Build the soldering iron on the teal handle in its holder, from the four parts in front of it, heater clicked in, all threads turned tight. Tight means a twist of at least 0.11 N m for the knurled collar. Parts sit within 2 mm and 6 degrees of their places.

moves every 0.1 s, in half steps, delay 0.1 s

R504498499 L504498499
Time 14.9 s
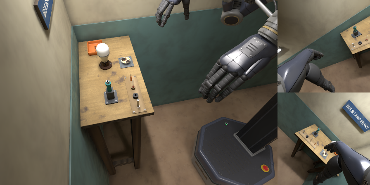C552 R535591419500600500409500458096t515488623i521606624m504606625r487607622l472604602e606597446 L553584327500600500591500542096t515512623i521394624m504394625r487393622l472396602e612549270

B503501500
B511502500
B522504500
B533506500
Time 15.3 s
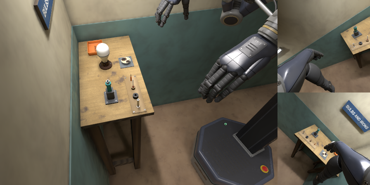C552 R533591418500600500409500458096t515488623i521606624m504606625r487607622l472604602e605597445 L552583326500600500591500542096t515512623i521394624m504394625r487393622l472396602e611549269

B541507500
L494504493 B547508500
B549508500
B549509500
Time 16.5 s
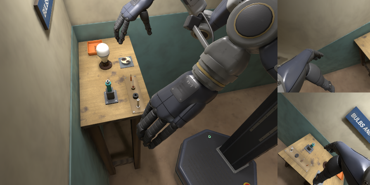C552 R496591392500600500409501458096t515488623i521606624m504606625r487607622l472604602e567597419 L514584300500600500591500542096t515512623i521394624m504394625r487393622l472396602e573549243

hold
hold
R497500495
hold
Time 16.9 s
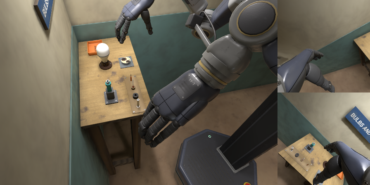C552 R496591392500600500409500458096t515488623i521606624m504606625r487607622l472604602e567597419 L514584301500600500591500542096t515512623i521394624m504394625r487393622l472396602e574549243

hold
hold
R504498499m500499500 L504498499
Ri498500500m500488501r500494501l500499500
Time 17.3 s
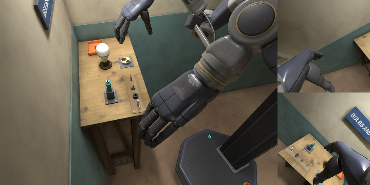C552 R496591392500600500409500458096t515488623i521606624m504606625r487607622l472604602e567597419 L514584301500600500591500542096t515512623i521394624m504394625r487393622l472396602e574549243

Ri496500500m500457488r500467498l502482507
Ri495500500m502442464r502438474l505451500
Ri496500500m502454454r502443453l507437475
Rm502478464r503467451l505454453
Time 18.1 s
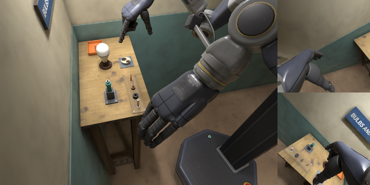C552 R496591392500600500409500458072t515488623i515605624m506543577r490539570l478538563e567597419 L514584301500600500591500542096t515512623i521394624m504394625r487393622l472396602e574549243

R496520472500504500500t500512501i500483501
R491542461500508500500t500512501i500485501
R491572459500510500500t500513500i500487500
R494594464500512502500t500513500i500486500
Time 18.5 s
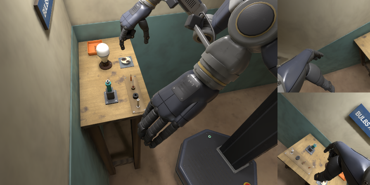C552 R494598386501600500407501462052t515500624i515589625m506544574r490540567l479539559e568600416 L514584301500600500591500542096t515512623i521394624m504394625r487393622l472396602e574549243

R496600474500512502500t500513500i500487500
R498602484500512502500t500512500i500488500
R500602490500512502500t500511500i500490500e560526437
R501596494500512502500t500510500i500496500
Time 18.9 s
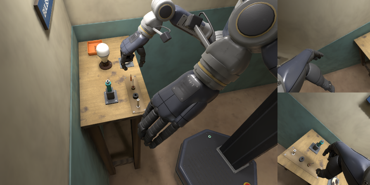C552 R493621381500600500404500471029t515515624i516573625m506544574r490540567l479539559e581609401 L514584300500600500591500542096t515512623i521394624m504394625r487393622l472396602e574549243

R502582498500510500500t500509500i500496500
R504566499500508500500t500498500r500500499
R502544502t500497500i500497500m500500499l500500499
R502524502t500504500i499498500m500500501l500499500
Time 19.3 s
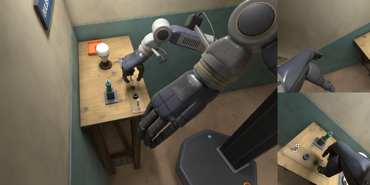C552 R493638380500600499403500477020t515521624i516569625m506544574r490540566l479539559e590612389 L514584300500600500591500542096t515512623i521394624m504394625r487393622l472396602e574549243

R502508502t500503500i499500500m501500500
Ri499499500m500500501l500500501
Rt500501500i500498500
Rm500500499r500500499l500500499
Rt500502500m500501500r501500500l501500500
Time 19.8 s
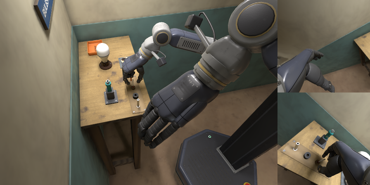C552 R493640381500600500403500477016t515524625i515567626m506543574r490540566l478539559e591612387 L514584300500600500591500542096t515512623i521394624m504394625r487393622l472396602e574549243

R504498499t500503500i500501500
Ri500501500m500500501r500500501
R504496499
R504496499
hold
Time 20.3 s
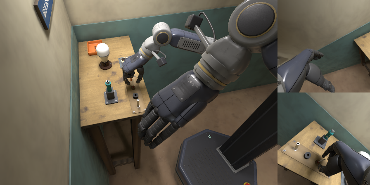C552 R493640380500600500403500477014t515526625i515567626m506544574r490540566l479539560e591612387 L514584300500600500591500542096t515512623i521394624m504394625r487393622l472396602e574549243

hold
R500500500
hold
R500500498
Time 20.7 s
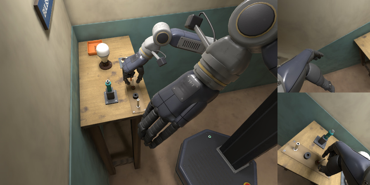C552 R493640380500600500403500477014t515526625i515567626m506544574r490540566l479539560e591612387 L514584300500600500591500542096t515512623i521394624m504394625r487393622l472396602e574549243

hold
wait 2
Rt500505500i500495500
hold
Rt500505500i500494500
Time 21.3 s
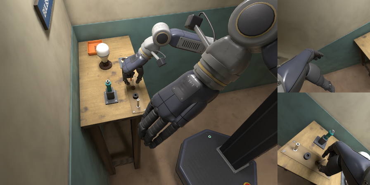C552 R492640380500600500403500477013t515527625i515567626m506543574r490540566l479539560e591612388 L514584300500600500591500542096t515512623i521394624m504394625r487393622l472396602e574549243

Rt500505500i501494500
Rt500505500i501494500
Rt500505500i501494500
Rt499505500i500494500
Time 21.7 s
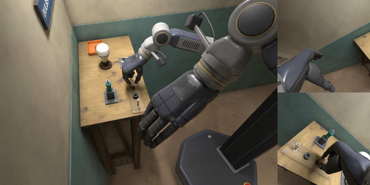C552 R492640380500600500403500477002t516534625i516559626m506543574r490540566l479539560e591612388 L514584300500600500591500542096t515512623i521394624m504394625r487393622l472396602e574549243

Rt499505500i500494500
Rt499505500i500495500
Rt500502499
Rt501502499m500500499r500500499l500500499
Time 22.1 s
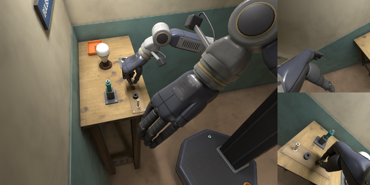C552 R492640380500600500403500477000t515538625i516554626m506543574r490540566l479539560e591612388 L514584300500600500591500542096t515512623i521394624m504394625r487393622l472396602e574549243

Rm500500498r500500498
hold
R502496500l500500499
R504494499
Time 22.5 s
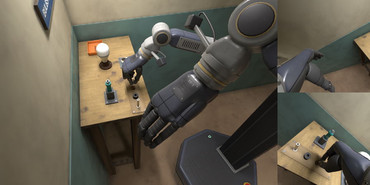C552 R492640380500600500403500477000t515537625i516552626m506544573r490540565l479539559e591612388 L514584300500600500591500542096t515512623i521394624m504394625r487393622l472396602e574549243

R504492499
R502492502
hold
hold
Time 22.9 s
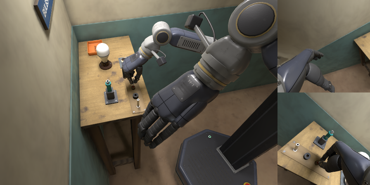C552 R492639380500600500403500477000t515537625i516552626m506543573r490540564l479539558e591612388 L514584300500600500591500542096t515512623i521394624m504394625r487393622l472396602e574549243

hold
R502488498
R501472496
R499446496
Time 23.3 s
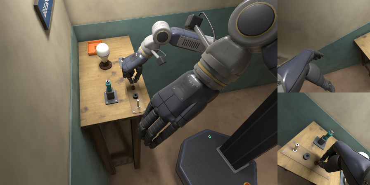C552 R492638380500600500403500477000t515537625i516552626m506543573r490540564l479539558e590612389 L514584300500600500591500542096t515512623i521394624m504394625r487393622l472396602e574549243

R495426497500500502500
R484412491e440480569
R469408482500500502500e418468580
R449420473
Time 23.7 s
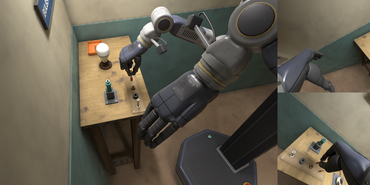C552 R490623379499600500403499477000t515537625i516552626m506543573r490540564l479539558e582610399 L514584300500600500591500542096t515512623i521394624m504394625r487393622l472396602e574549243

R432442464
R428470461500500502500
R434494463
R453508474
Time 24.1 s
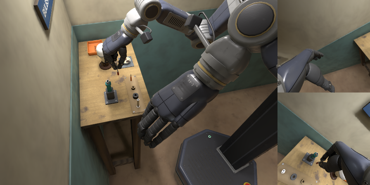C552 R476611372499600501403499477000t515537625i516552626m506543573r490540564l479539558e561600409 L514584301500600500591500542096t515512623i521394624m504394625r487393622l472396602e574549243

R472512484498500502500
R488508494
hold
R502500500
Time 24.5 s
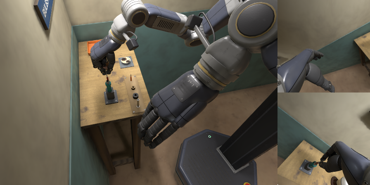C552 R468613368498600500403498477000t515537625i516552626m506543573r490540564l479539558e556598408 L514584300500600500591500542096t515512623i521394624m504394625r487393622l472396602e574549243

hold
hold
R502502500
R502504500
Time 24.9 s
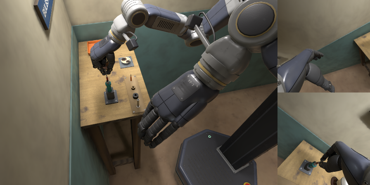C552 R468613368498600500403498477000t515537625i516552626m506543573r490540564l479539558e556598408 L514584300500600500591500542096t515512623i521394624m504394625r487393622l472396602e574549243

R502504502
R502504502
R504504499
R504504499
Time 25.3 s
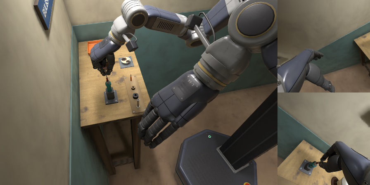C552 R468614368498600500403498477000t515537625i516552626m506543573r490540564l479539558e556598407 L514584300500600500591500542096t515512623i521394624m504394625r487393622l472396602e574549243

R504502499
hold
hold
hold
R502504500
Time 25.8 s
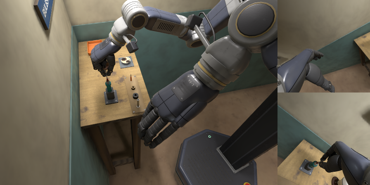C552 R468615368498600500403498477000t515537625i516552626m506543573r490540564l479539558e557599407 L514584300500600500591500542096t515512623i521394624m504394625r487393622l472396602e574549243

R502508500
R502510500
R504510499
R504506499
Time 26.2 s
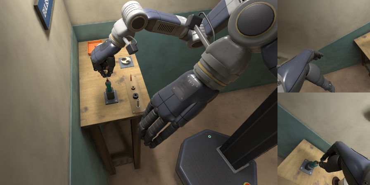C552 R468617368498600500403498477000t515537625i516552626m506543573r490540564l479539558e557599407 L514584300500600500591500542096t515512623i521394624m504394625r487393622l472396602e574549243

R502504500
hold
hold
hold
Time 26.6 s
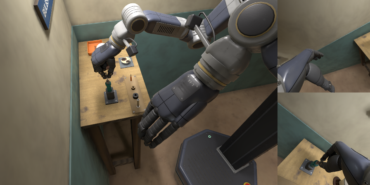C552 R468619368498600500403498477000t515537625i516552626m506543573r490540564l479539558e558600407 L514584300500600500591500542096t515512623i521394624m504394625r487393622l472396602e574549243

Rt500502500i500499500
R503498497500502502500t499500500i500501500
R503496497t500499500i500502500
R504492499500498500500t500497500i499503500
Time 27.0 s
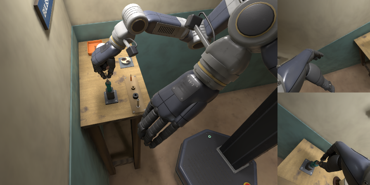C552 R468618368497600500402497478000t515536625i516553626m506543573r490540564l479539558e558600406 L514584301500600500591500542096t515512623i521394624m504394625r487393622l472396602e574549243

R504474499t500496500i499504500e482486512
R504456499500500498500t501492500i499509500
R504456501501500496500t501490500i499513500m500500501r500500501l500500501
R506464501t500494499
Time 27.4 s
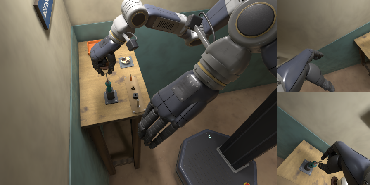C552 R468612368498600500403498477005t515531625i516559626m506543573r490540564l479539558e556598408 L514584301500600500591500542096t515512623i521394624m504394625r487393622l472396602e574549243

R506478499500500498500i500506499m500500501
Rm500500501r500500501
hold
Ri499500500
hold
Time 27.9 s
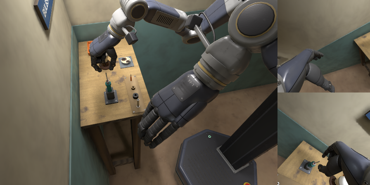C552 R469609368500600500403500477014t515527624i515567625m506544574r490540566l478539559e553596409 L514584300500600500591500542096t515512623i521394624m504394625r487393622l472396602e574549243

Rt515505500i500509501m500499504r500500501
Rt540524492i500534498m498509530r499500517l501498505
R504498499t550543477i504559486m496551551r496527549l497507529
Rt537558461i508560477m497595533r493579547l487541545
Rt504559455i509541477m500596503r493599518l479578525
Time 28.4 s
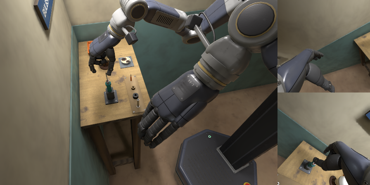C552 R469609368500600500403500477015t552545618i515599624m505552605r489540586l481538567e553596409 L514584300500600500591500542096t515512623i521394624m504394625r487393622l472396602e574549243

Rt487541469i508520484r496577488l483576498
Rt490518485i504505495l494546483
Rt496501500i499490509m500501499r500510491l500510493
Rt499485510i492460525m499464516r500483510l500495504
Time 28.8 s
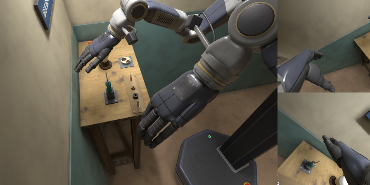C552 R469609368500600500403500477025t558603574i525640600m504647609r483638604l460618590e553596409 L514584300500600500591500542096t515512623i521394624m504394625r487393622l472396602e574549243

Rt491472514i492426525m500414504r504430513l506462516
Rt479460509i495422514m502405469r507403481l515429497
Rt468455497i499447501m503435450r507423455l517430468
Rt475468493i500478497m502477460r504466452l507457457
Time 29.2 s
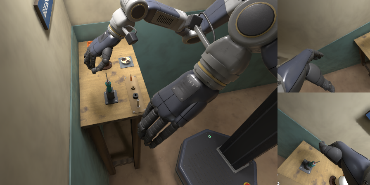C552 R469609368500600500403500477000t548578588i517574629m504566615r486574616l471582604e553596409 L514584300500600500591500542096t515512623i521394624m504394625r487393622l472396602e574549243

Rt484480497i500491497
Rt492493497m500499496r500500492
Rr500500497l501500497
R502502500t497499499l501500498
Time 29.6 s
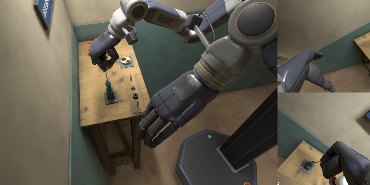C552 R469609368500600500403500477000t524545582i517549625m506543575r490540568l477539561e553596409 L514584301500600500591500542096t515512623i521394624m504394625r487393622l472396602e574549243

R502506500t499500499i500502501r500500499
R504506499t499500499i500502501
R504506499i500502501
R502506500
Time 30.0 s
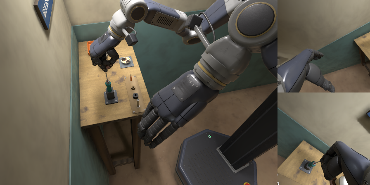C552 R469610368500600500403500477000t521544581i517548625m506543575r490540566l478539560e554596409 L514584300500600500591500542096t515512623i521394624m504394625r487393622l472396602e574549243

R502506500
R504508499
R504512499
R504516499
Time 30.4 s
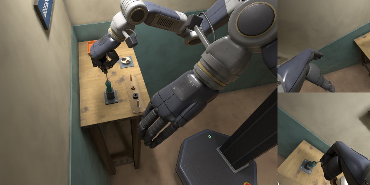C552 R469612368500600500403500477000t521544580i518547624m506543575r490540566l478539560e554597408 L514584300500600500591500542096t515512623i521394624m504394625r487393622l472396602e574549243

R502522500i499503501
R502524500i499504501
R504526501
R506526501i499506502
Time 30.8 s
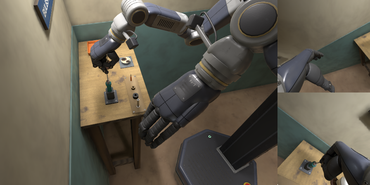C552 R468612368498600500403498477000t521544580i518543623m506543575r490540566l478539560e555597408 L515584300500600500591500542096t515512623i521394624m504394625r487393622l472396602e574549243

Ri498509503
R508514500
R508504500i498510504
R504494499i498510503
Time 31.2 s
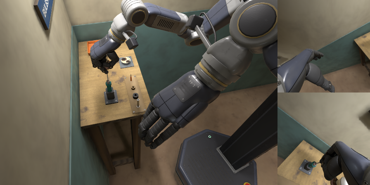C552 R468612368499600500403499477000t521544580i518544623m506543575r490540566l478539560e555597408 L515584300500600500591500542096t515512623i521394624m504394625r487393622l472396602e574550243

R504486499i498509503
R504482499i499503501
R504482499i500499500
Ri501495499
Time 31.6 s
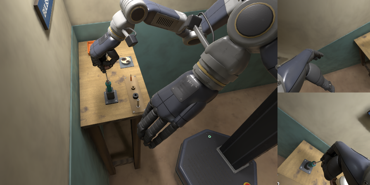C552 R468610368500600500403500477000t521544580i516553626m506543575r490540566l478539560e554597408 L514584300500600500591500542096t515512623i521394624m504394625r487393622l472396602e574550243

hold
R502498500
hold
hold
